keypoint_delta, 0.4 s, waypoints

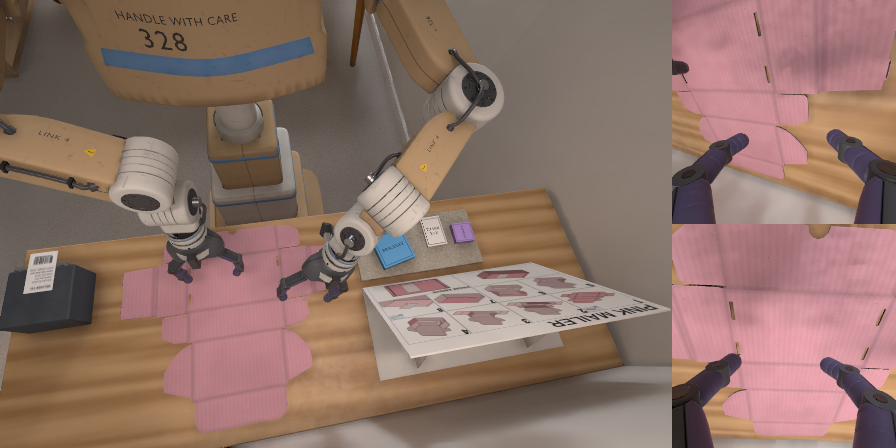R -200 683 167, 4 98 -20, 99 -1 17, 79, tips 0 -51 146, 0 44 147. L -12 671 123, -36 89 -28, 92 39 5, 78, tips 0 51 146, 0 -43 147. Base. Camera 754, 7 92 38, 100 -7 0

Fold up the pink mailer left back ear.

R501500502529500503469500492t500516499i500475496 L500501500473487497527510500t500487500i500519500 B500500500
